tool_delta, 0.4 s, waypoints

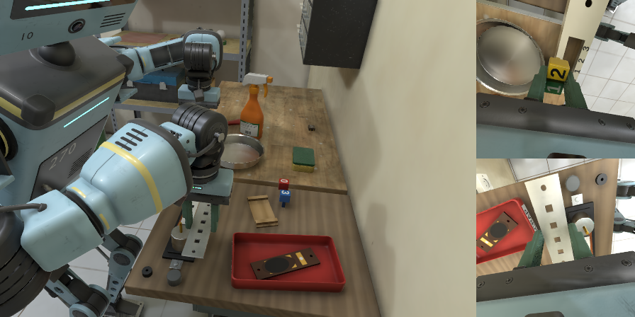R -53 442 441, 0 100 -1, -99 0 13, 40. L -95 436 832, 0 100 0, -99 0 13, 27. Base. Camera 563, 2 55 84, 100 -4 0

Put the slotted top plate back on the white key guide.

R376549508500500500495 L500500500500500500494 B500500500
